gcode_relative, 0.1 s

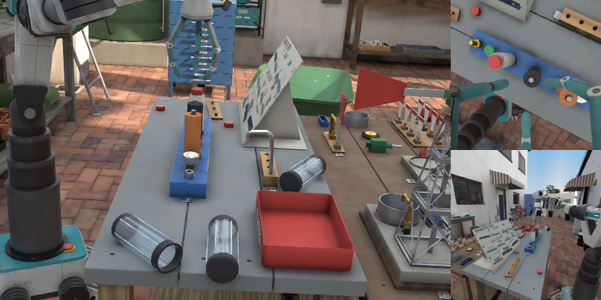R 386 -357 244, 4 15 -99, -48 -87 -15, 63, tips 0 -38 200, 33 19 199, -33 19 199. Base. Camera -129 -1680 574, 40 85 -36, 91 -40 6

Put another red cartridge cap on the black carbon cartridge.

G91 G1 X-1.7 Y3.7 Z-5.1 A1.2 B-0.6 C2.8 S63.8
